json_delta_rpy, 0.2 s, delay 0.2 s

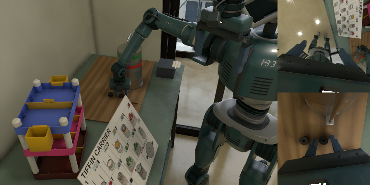R 183 -629 29, -19 -20 -96, -73 69 0, 44. L 352 16 586, 0 0 -100, 0 -100 0, 110. Base. Camera 889 318 916, -53 -60 -60, -74 67 -1

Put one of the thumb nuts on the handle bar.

{"right": {"grip": 0.19}}
